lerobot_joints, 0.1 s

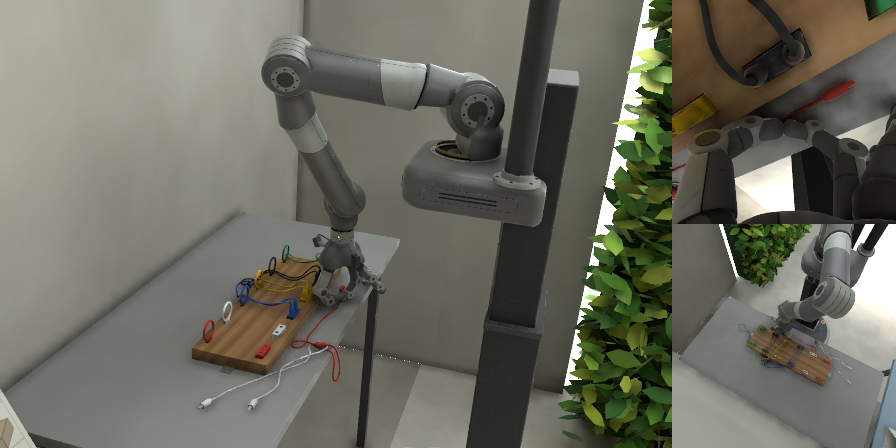R joints -19 76 -26 130 121 40 -11, 341 -68 3, 0 0 -100, -55 -84 0, 0, tips 0 -12 158, 30 125 157, 0 8 160, -30 125 157. Torso joints 975. Base. Camera -93 1482 851, 26 -89 -37, -95 -30 6
{"j1.pos": -19.4, "j2.pos": 76.0, "j3.pos": -25.6, "j4.pos": 129.6, "j5.pos": 121.0, "j6.pos": 39.6, "j7.pos": -11.0, "grip.pos": 0, "thumb_x.pos": 0.0, "thumb_y.pos": -12.4, "thumb_z.pos": 157.6, "index_x.pos": 30.3, "index_y.pos": 124.7, "index_z.pos": 156.8, "middle_x.pos": 0.0, "middle_y.pos": 8.1, "middle_z.pos": 159.7, "ring_x.pos": -30.3, "ring_y.pos": 124.7, "ring_z.pos": 157.0, "t1.pos": 975.1, "forward.pos": 0.0, "left.pos": 0.0, "turn_left.pos": 0.0}

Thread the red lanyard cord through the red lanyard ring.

{"j1.pos": -19.4, "j2.pos": 76.1, "j3.pos": -25.6, "j4.pos": 129.5, "j5.pos": 121.0, "j6.pos": 39.5, "j7.pos": -10.9, "grip.pos": 0, "thumb_x.pos": 0.0, "thumb_y.pos": -8.4, "thumb_z.pos": 157.6, "index_x.pos": 30.3, "index_y.pos": 124.3, "index_z.pos": 156.9, "middle_x.pos": 0.0, "middle_y.pos": 3.6, "middle_z.pos": 159.7, "ring_x.pos": -30.3, "ring_y.pos": 125.1, "ring_z.pos": 157.1, "t1.pos": 975.0, "forward.pos": 0.0, "left.pos": 0.0, "turn_left.pos": 0.0}
